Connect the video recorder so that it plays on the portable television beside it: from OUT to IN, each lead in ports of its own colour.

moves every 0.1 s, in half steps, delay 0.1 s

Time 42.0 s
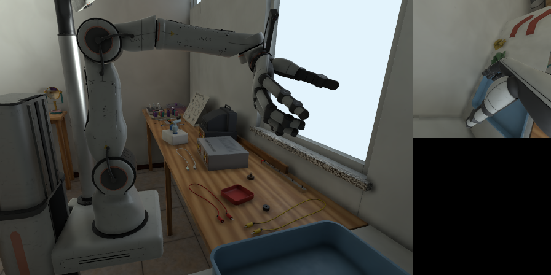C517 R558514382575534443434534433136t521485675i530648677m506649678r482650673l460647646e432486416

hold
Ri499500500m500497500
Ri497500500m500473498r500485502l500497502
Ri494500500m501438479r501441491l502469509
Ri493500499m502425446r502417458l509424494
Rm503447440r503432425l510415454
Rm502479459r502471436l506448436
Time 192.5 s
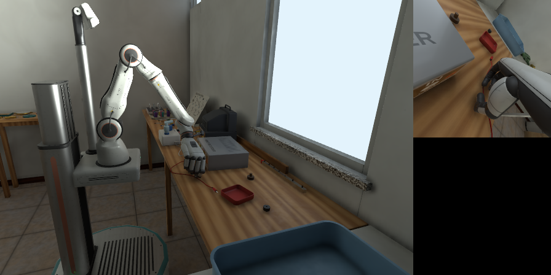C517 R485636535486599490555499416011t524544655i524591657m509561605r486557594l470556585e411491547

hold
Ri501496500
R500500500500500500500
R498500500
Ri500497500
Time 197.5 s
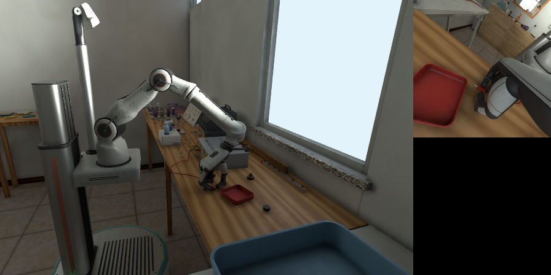C517 R510637500504600492410500455009t524544655i525589656m509562605r486557594l470556585e450516532

Rt500505500i500495500
R498500500
Ri500495500
Rt500503500i501496500
Ri501496500
Rt500503500i501496500
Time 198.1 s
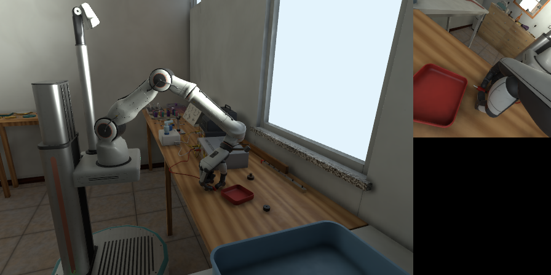C517 R510637500504600493411500455000t525550654i526582656m509562605r486557594l470556585e450516532

Rt500499500i499500500
Rt500504498i500496498m500500498r500500498l501500498
Rt501510495i501490495m500500495r500500496l501500496
Rt502515493i503486493r500500496
Rm500500495r500500496l501501496
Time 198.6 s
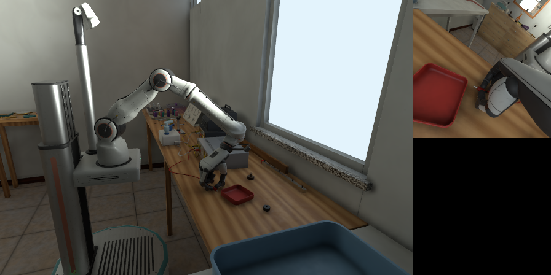C517 R510637500504600493411500455000t525552653i526579655m509562601r486557591l470556581e450516532

Rt502515494i503486493m500500496r500500496l501501496
R498500500m500500496r500500496
Rm500500496r500501496l500501497
R498502500t502514493m500500496r500501496l500501497
Rm500500496r500501496l500501497
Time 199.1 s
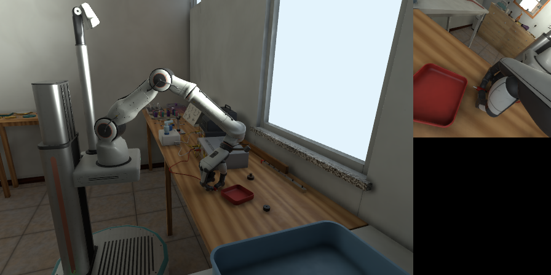C517 R510637500504600493411500455000t525553654i528579656m509562594r486557584l470558576e450516532

Rm500501496r499501496l500501497
hold
Rm500502498r499502498l500501498
hold
hold
R492480510504500498500m500500499r500502499
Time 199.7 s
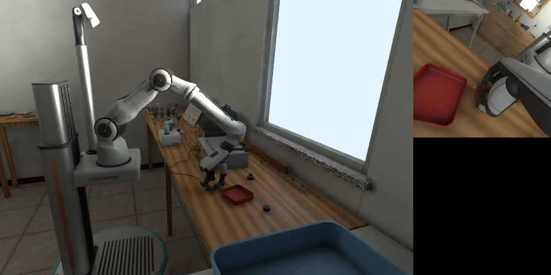C517 R510637500504600493411500455000t525553653i528579656m509564590r486559580l469559572e450516532

R482462522508500496500
R469450546512496494500
R457450569518494496500
R451452581522494498500
R449458581524494498500
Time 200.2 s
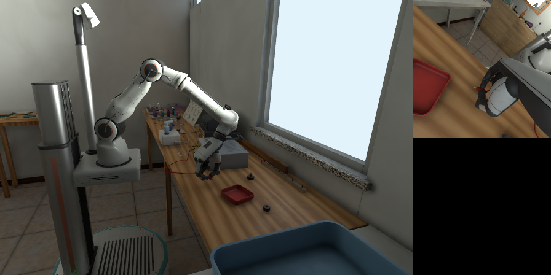C517 R502626515508599506412510453000t524553653i528579656m509564589r486561579l469559572e436504535

R447462585524494498500
R447462585524494498500
R449462585524490496500
R451462587522488496500
R455464589522488496500t503514494
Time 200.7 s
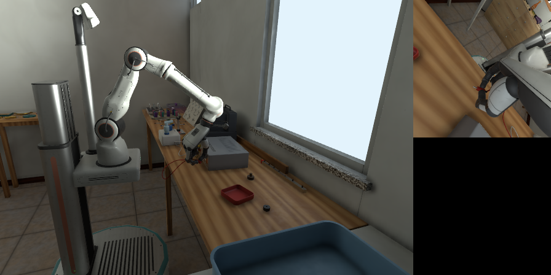C517 R489616539512596526417524449000t524553653i528579656m509564589r486561579l469559572e417493539

R457464591520486494500
R461464589518484494500
R463462593518482492500
R469464592516480492500
R471462594516478490500
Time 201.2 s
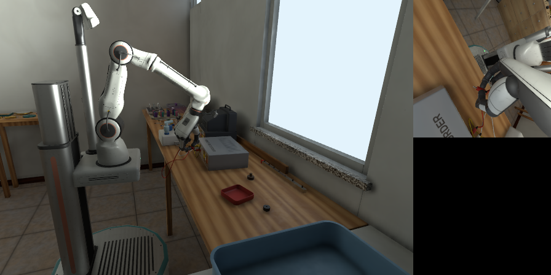C517 R479606565514590542428538442000t525553654i528579656m509564589r486561579l469559572e401488541

R475462596514476490500
R477462598512476488500
R481464598510476488500
R483464596510474488500
R487464600510474488500
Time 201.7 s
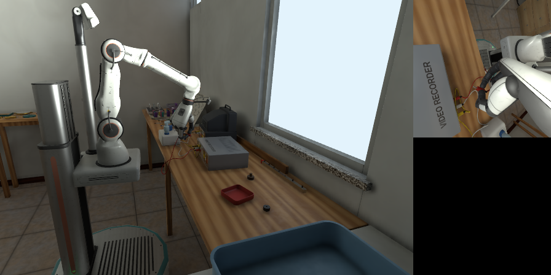C517 R473596592513584553448551432000t525553654i528579656m509564589r486561579l469559572e392486542

R491466600508476488500
R497468602506476488500
R501472606504478486500
R507478604504480486500t504514493i501485491
R511480604504480484500
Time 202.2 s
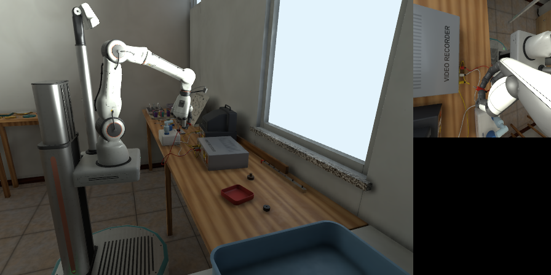C517 R472588621511581557469558424000t525553654i527579656m509564589r486561579l469559572e395487547

R515484604502482484500
R517488606502484484500
R518496608500486482500
R513504606500488482500
R506514608498488482500
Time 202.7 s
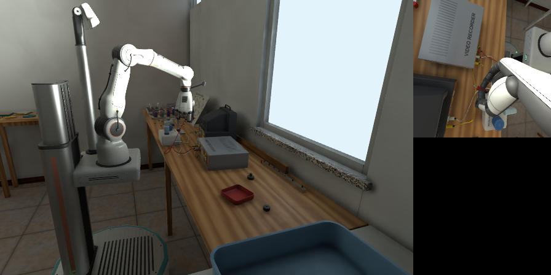C517 R476586650515580558489559420000t526553654i526579656m509564589r486561579l469559572e403492562

R501524604498488480500
R495536600496488480500
R489548594496488482500
R485564584494488482500
R481574570492490482500
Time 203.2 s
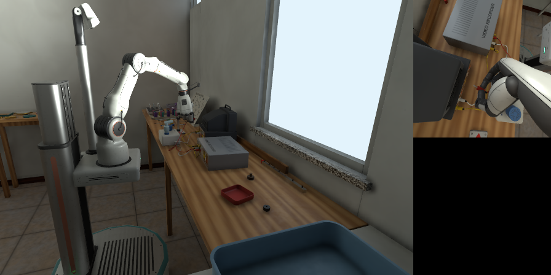C517 R475598676521581554507554416000t526553654i526579656m509564589r486561579l469559572e407501582

R481580552490490484500
R484574532490492486500
R488562516492494488500
R490542508494496492500
R494522500
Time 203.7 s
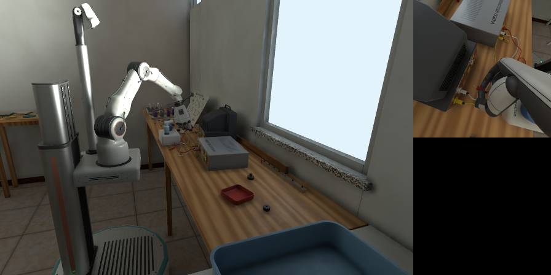C517 R471616685527583548519544412000t526553654i526579656m509564589r486561579l469559572e407511595

R498508498500500498500
hold
R498498498
Rt502514494
hold
hold
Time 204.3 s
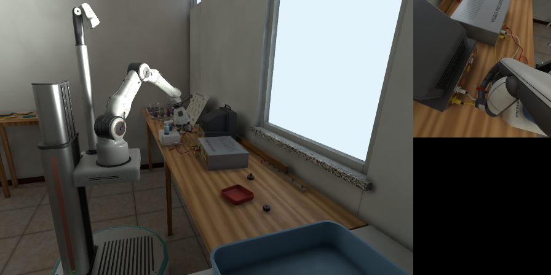C517 R471617685528583548519544412000t526553654i526579656m509564589r486561579l469559572e406511595

R500498498
hold
R500498496
hold
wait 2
R508506498498496508500
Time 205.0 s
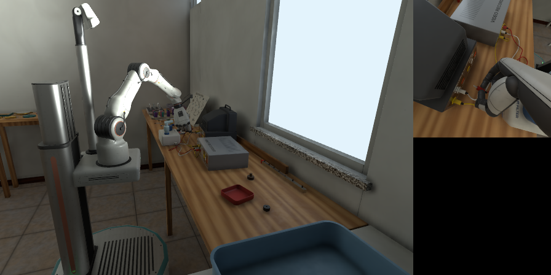C517 R471617685528583548519544412000t526553654i526579656m509564589r486561579l469559572e406511595

R518518496496492518500
R528528494494490526500
R530532494494490530500
R534528496496490526500
R534522498498492518500
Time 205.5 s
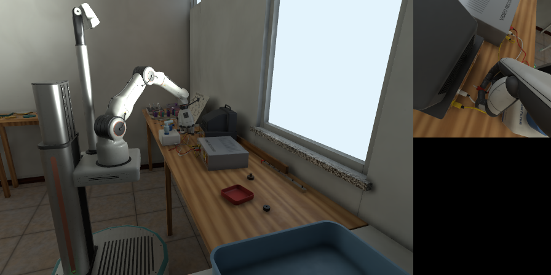C517 R476624684507589545517543411000t526553654i526579656m509564589r486561579l469559572e416519598

R528512500500496510500
R520504502
R512498502
R508496500
R506496500
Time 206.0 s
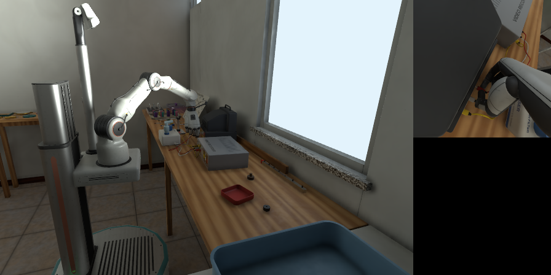C517 R482627685500589545516544412000t526553654i526579656m509564589r486561579l469559572e421524600

R506498500
R504498500
R504498498
hold
hold
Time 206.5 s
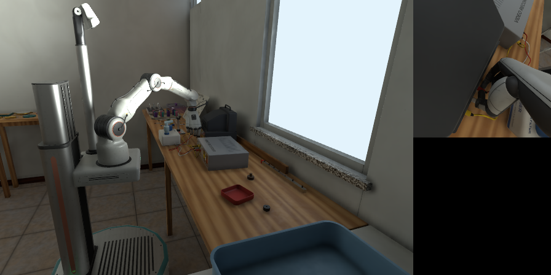C517 R483627685500589545516544412000t525553654i526579656m509564589r486561579l469559572e421525600

hold
R502496500
R506496500
hold
Rt501513494
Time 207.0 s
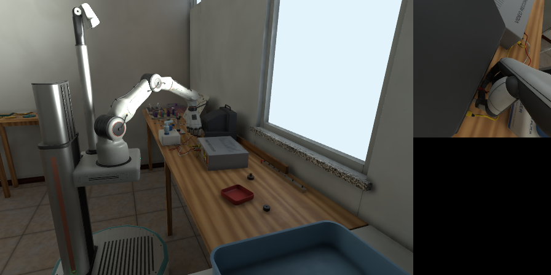C517 R484627685500589545516544412000t525553654i526579656m509564589r486561579l469559572e422526600

hold
hold
R504498500500504498500t503520490i504479487
R506498500500510498500t504521489i505478486
R508496500502512498500t504522489i505477485
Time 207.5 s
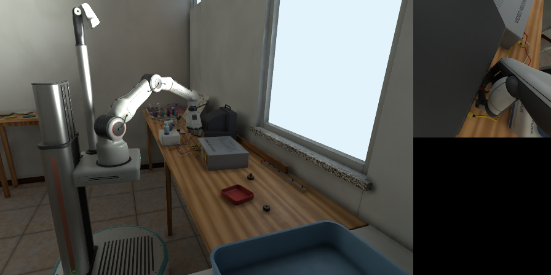C517 R485627685503589545513544411000t524554654i527579656m509564589r486561579l469559572e422526601

R512496502502510496500t504522489
R514496502502510496500
R514496502502510498500
R514496500502510498500
R516496500502510496500
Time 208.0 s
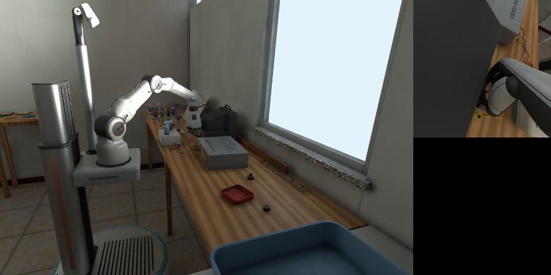C517 R487627686509589545505545411000t522554654i526579656m509564589r486561579l469559572e422528601

hold
Rt506523487i505477486
hold
R512496500500500500500
hold
hold
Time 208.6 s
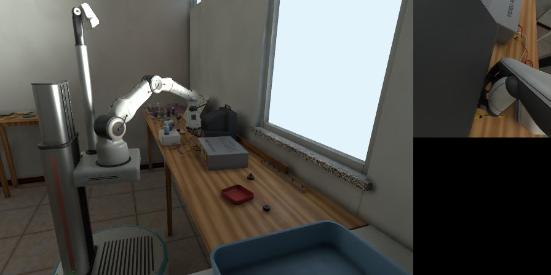C517 R487627686511589545503545411000t521554654i526579656m509564589r486561579l469559572e422528602

R508496498500494496500t507521489i505478487
R504496498500488494500t506517491i504482490
R500496496498486494500t505513493i503485492
R496496496498488494500t504511495i503487494
R492498494498488494500t503510495i502489494
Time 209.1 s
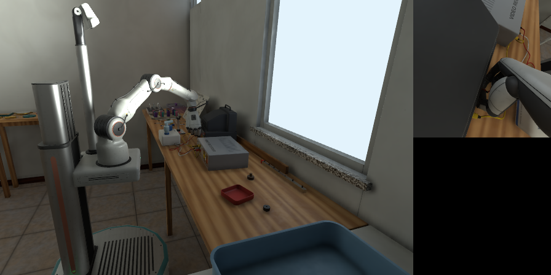C517 R487627686511589545511544411000t523554654i526579656m509564589r486561579l469559572e420525601

R490498494498488494500t502509496i502490495
Rt501509496
Rt500508496i501491495
R492496496i501492496
hold
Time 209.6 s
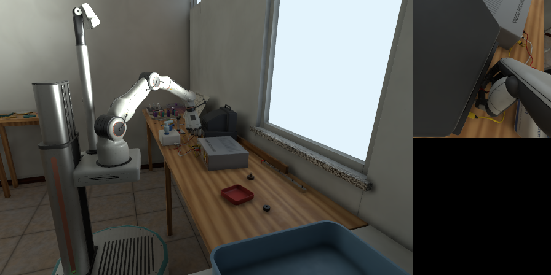C517 R486627685511589545518543411000t524553655i526579657m509564589r486561579l469559572e419523600

Rt500506497i501494497
Rt500502499i500498499
R490500498t500499500i500501500
R490500496t500498500
R490496496t500498500i500502500
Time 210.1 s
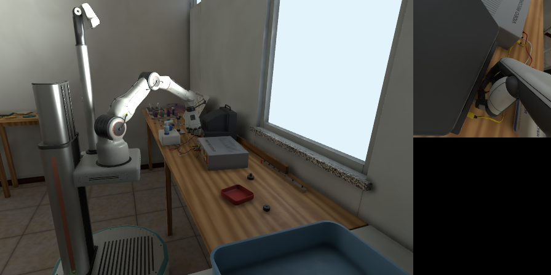C517 R485626685511589545518543411000t525552655i526580657m509564589r486561579l469559572e419523600

R488480488500500498500t499497500i499503500
R482460476500498494500t500495500i499507500m500499503r500499502l500499502
R473432460502498490500t500494500i499508500m500499508
R467416446502498484500i499505500m500497510r500497508l501497507
R465408436502498480500m500499510r500498506l501498505
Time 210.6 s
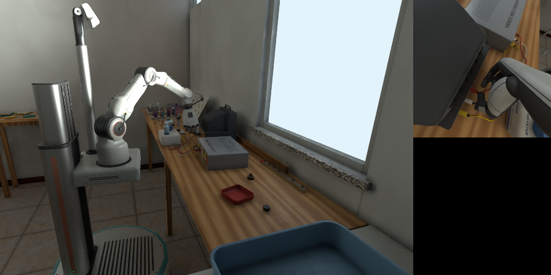C517 R481616679515587546521543412008t524546655i525588657m509562595r486560582l469558574e411509590

R463410435504500478500m499500508l502497505
R463410435506500478500m500500503r500500503l501499506
R465414432506500480500m500500503
R463416431506500482500r500500503l500501504
R461420431506502482500r500500503
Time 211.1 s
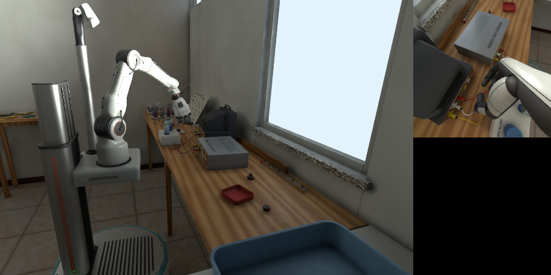C517 R472592662531580552531543415010t524544655i525589657m509561604r486558590l470555583e396491566

R451430431506500484500r500500503
R439440429504498484500
R425460433500496486500r500499502
R411482441496492488500
R405506449490490490500
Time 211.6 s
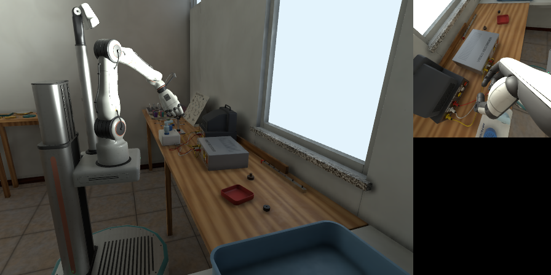C517 R456577644541572556540541418010t524544655i525589657m509561605r486557593l470556585e383486540

R401524457484488492500
R406542465476488492500
R414556473470490490500
R426566483466492488500
R438570491466496486500
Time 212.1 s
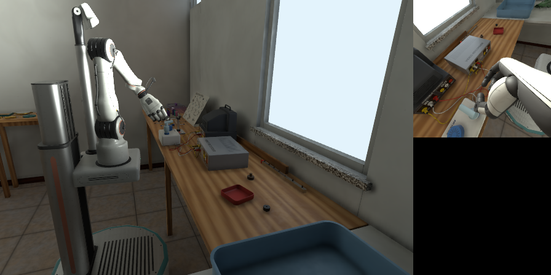C517 R431587634543578546552521417010t524544655i525589657m509561605r486557594l470556585e383486542

R446572499464498485500
R452572507466500484500
R456572513468502482500
R462570517470504482500
R470568524476508482500
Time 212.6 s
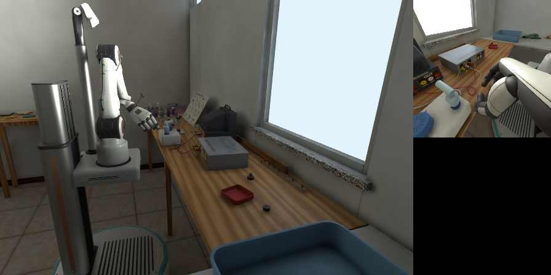C517 R418606635556580520552485416010t524544655i525589657m509561605r486557594l470556585e375495575

R476568532482510480500
R485568536488512482500
R495566536492514486500
R506554530496514492500
R514538522500510496500
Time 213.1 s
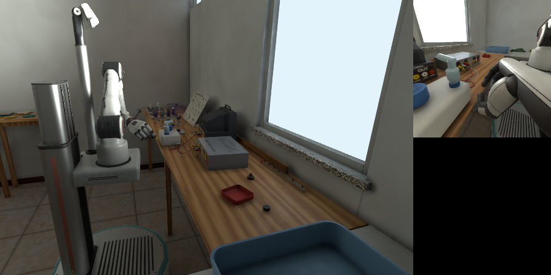C517 R414624643570572501537465414010t524544655i525589657m509561605r486557594l470556585e369516603

R514522512502506498500
R508510504
R504502502
hold
hold
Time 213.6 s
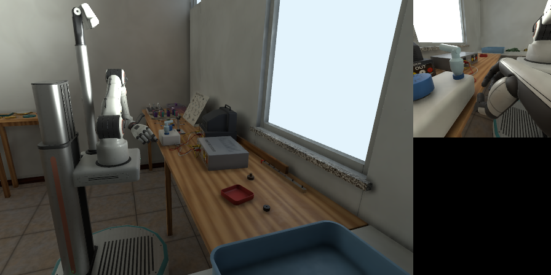C517 R416628645571571498533465412010t524544655i525589657m509561605r486557594l470556585e370520606

hold
R506498500
R512498502
R518500506
R520500506
R520500508
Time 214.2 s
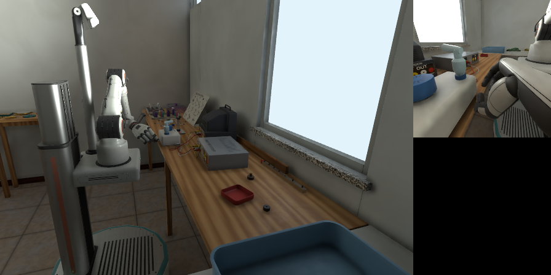C517 R419628646571571498533465412010t524544655i525589657m509561605r486557594l470556585e372520607

R520498508
R522498508
R520498506
R524500510
R526500512i500499500
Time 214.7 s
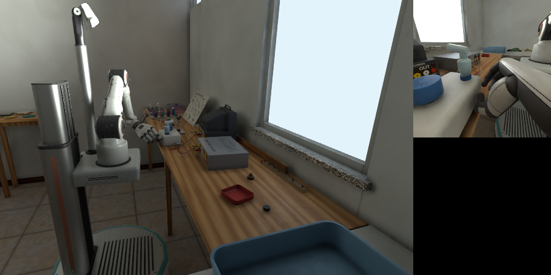C517 R424628648571571498533465412009t524544654i525590657m509561605r486557594l470556585e374521608

R528500512
R528500512
R528500512t503498502
R528500514t504497503
R526498514t505495503
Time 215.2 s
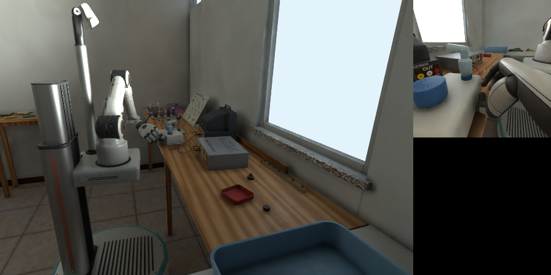C517 R429628650571571498533465412006t521548652i525590657m509561605r486557594l470556585e377522608

R524498512500500500500t506494504
R522500512t508493504
R516500510t509492504
R506500504
R496498500t509491505
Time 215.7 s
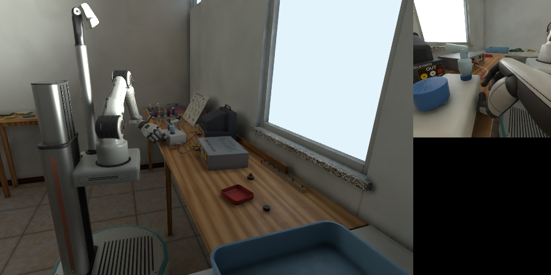C517 R432628651571571498533464413007t522547653i525589657m509561605r486557594l470556585e378522609

R486498496t508492504
R480498492
R484500492t502497501
Rt496503498
R500498496t494505497
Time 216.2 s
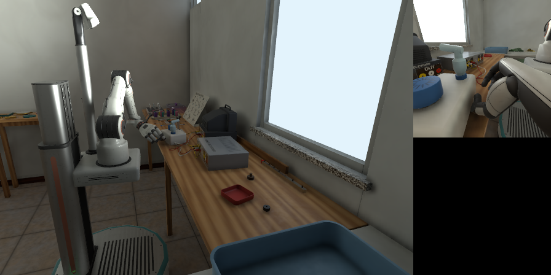C517 R429628650571571498533465413015t531538658i525589657m509561605r486557594l470556585e376522609

Rt495505498
R498496498t497499499i499503500
R486490494t498492499i499509499
R474478488t498487504i498514504
R460462481t495485513i497516514
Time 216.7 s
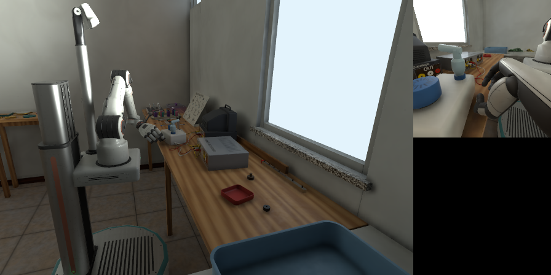C517 R427627649571571498533465412019t524538655i524595657m509561605r486557594l470556585e375520607

R452450473t497486518i498511519
R456440471t500490515
R466436468i500504506
R470430468t501499503i500503502
R474430468t502500501
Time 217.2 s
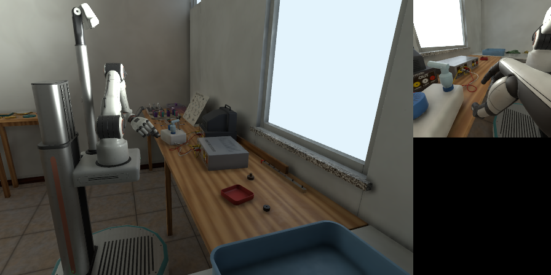C517 R415612642570571499534465413045t522520676i521612677m509561605r486557594l470556585e371508595

R478436470
R482444472t499499500
R486454480
R490468486
R496484492
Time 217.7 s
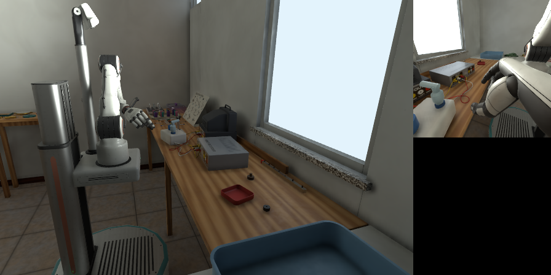C517 R410597636570571499534465413046t522520677i521613678m509561605r486557594l470556585e370501585

hold
hold
hold
hold
hold
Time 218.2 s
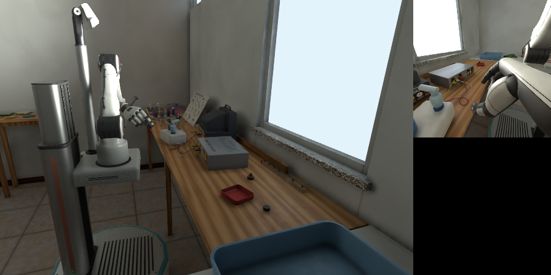C517 R409596635571571498533465412046t521520677i521613678m509561605r486557594l470556585e370501585

hold
hold
hold
hold
hold
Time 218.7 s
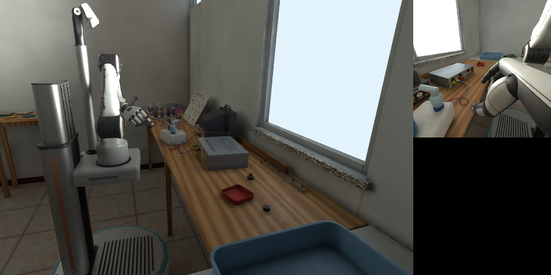C517 R409596635571571498533465412046t521520677i521613678m509561605r486557594l470556585e370501585

hold
hold
hold
hold
hold
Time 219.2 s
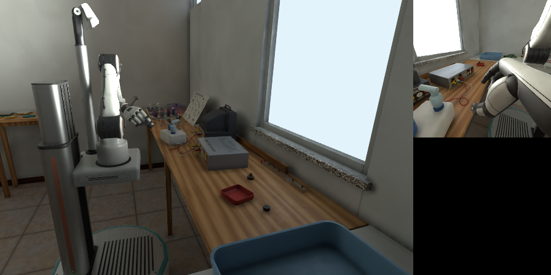C517 R409596635571571498533465412046t521520677i521613678m509561605r486557594l470556585e370501585

done
